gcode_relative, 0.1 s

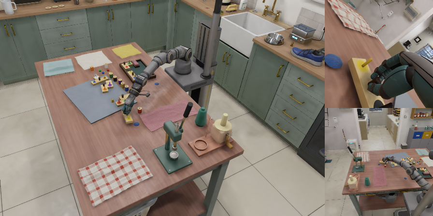R 695 345 46, 28 14 -95, 84 44 31, 8, tips 13 29 104, 19 49 105, 5 50 105. Base. Camera 1108 1440 1084, -39 -65 -65, -87 49 4

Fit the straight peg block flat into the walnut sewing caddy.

G91 G1 X-1.1 Y-0.4 Z7.9 A0.0 B0.0 C0.0 S0.0
M100 (thumb) 0.1 1.1 -0.8
